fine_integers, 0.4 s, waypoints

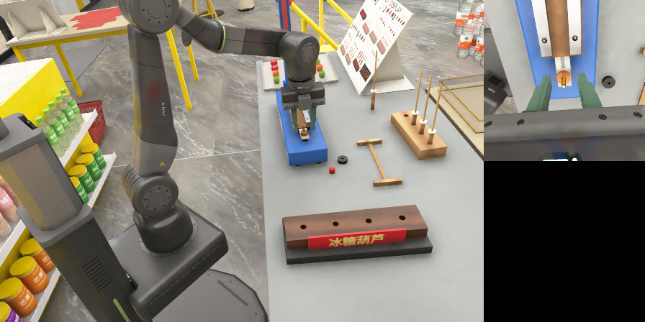R 478 -174 98, 0 0 -100, 72 -69 0, 37. Base. Camera -206 -726 664, 50 63 -60, 70 -70 -15
47813,-17363,9828,28892,12322,45,3668,0,0,0

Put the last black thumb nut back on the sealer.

49463,-23454,13148,28878,12313,53,3668,-1,-1,0
